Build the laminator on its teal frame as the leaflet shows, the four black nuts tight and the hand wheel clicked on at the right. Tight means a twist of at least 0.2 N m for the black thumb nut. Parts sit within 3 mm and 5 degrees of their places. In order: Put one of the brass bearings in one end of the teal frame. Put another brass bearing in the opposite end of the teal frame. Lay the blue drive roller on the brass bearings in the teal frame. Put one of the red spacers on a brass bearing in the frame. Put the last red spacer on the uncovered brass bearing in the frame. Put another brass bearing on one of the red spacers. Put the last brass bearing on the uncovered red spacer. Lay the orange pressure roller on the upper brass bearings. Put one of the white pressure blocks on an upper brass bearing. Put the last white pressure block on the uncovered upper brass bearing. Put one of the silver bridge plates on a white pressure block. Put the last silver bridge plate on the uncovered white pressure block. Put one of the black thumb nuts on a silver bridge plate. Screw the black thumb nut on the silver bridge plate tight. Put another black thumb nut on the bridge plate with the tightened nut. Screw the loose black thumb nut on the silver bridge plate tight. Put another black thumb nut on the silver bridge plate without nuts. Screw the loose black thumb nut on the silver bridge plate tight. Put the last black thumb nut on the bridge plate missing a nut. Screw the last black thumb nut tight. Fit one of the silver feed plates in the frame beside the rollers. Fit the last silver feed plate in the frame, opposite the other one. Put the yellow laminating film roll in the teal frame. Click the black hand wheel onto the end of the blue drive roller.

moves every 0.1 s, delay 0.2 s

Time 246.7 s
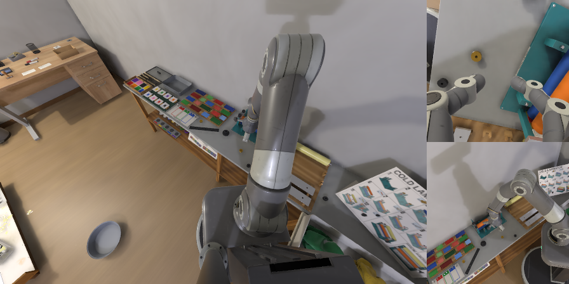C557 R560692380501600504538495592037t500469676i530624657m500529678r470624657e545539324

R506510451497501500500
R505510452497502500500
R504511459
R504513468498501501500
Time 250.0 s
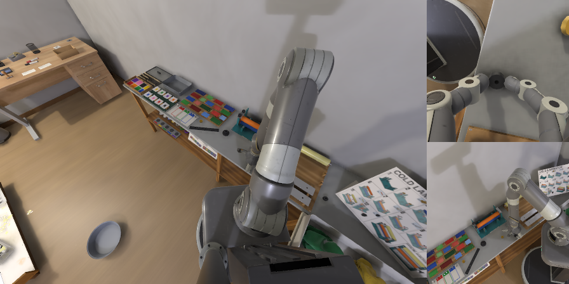C557 R563719346500600500541500591021t500475675i530617664m500519677r470619661e560551335

R500493500i500496503m500485495r500492506
R502487501500498500500i500497502r500492505
R505481504500495500500r500492505
R511478512500488500500
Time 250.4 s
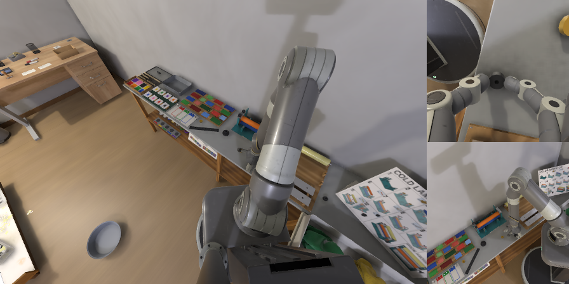C557 R563716346500600500540500592020t500476675i530610669m500519677r470609669e559549333

R519478521500478500500i500499500m500484494r500494503
R526479527500471500500
R530480531500466500500i500497502r500495503
R531480533500464500500i500494503r500495502
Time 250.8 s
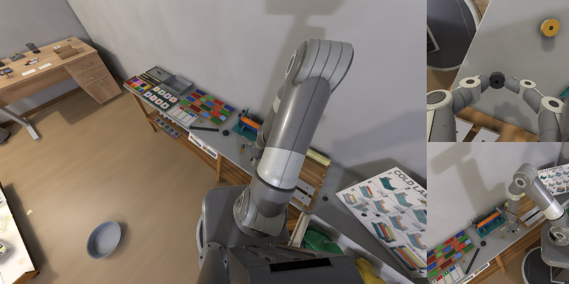C557 R571706354500600500510500599020t500476675i530607670m500519677r470601673e561543325

R532479534500464500500
R532479533500464500500
R532480533500464500500i500496502r500498501
R532480533500464500500i500495502
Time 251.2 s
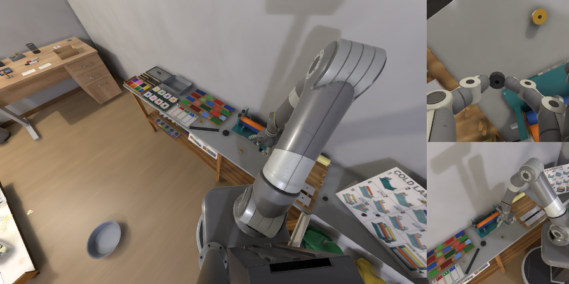C557 R586697368500600500456500590020t500476675i530601674m500519677r470596675e572543320

R531480533500464500500
R531480533501464500500i500496501
R531480533501464500500
R531480533500465500500
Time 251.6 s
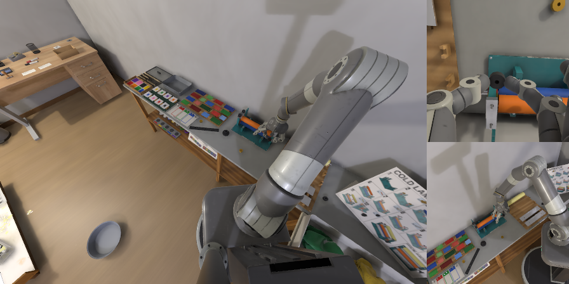C557 R600688383500600500415500552020t500476675i530595676m500519677r470595676e583546317

R530482532500466500500
R526488528501470500500
R520497521501476500500
R513505513500485500500
